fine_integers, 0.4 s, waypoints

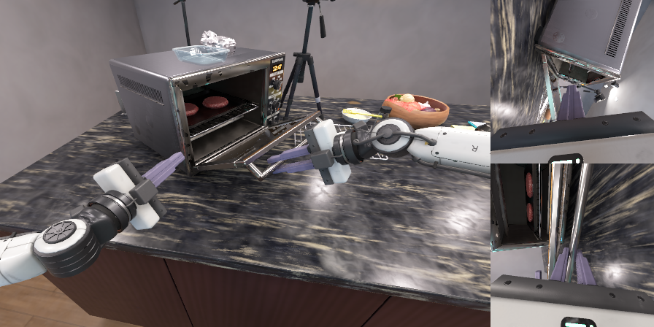R 601 7 148, 34 76 -56, -30 -48 -83, 19. L 536 242 185, 98 -17 -7, 14 45 88, 0. Camera 156 13 473, 79 13 -59, 16 -99 0
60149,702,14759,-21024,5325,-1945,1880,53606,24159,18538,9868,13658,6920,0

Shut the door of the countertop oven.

62903,5093,22954,-20295,5164,-2332,859,53613,24210,18519,9866,13663,6915,0
